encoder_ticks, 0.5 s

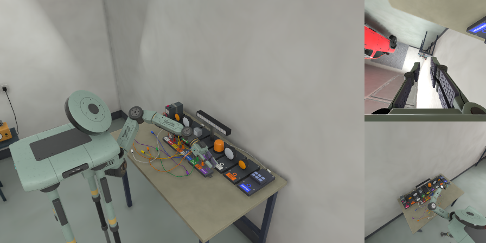R joints -40 120 90 108 -3 25 -128, 655 -378 235, -1 -94 -33, 95 8 -29, 24. Torso joints 617. Base. Camera -169 -1246 1301, 49 68 -55, 81 -59 -1
1599,3414,3070,3282,2018,2337,595,24,617,0,0,2048

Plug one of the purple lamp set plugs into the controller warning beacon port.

1590,3425,3039,3251,2329,2661,495,24,616,0,0,2048
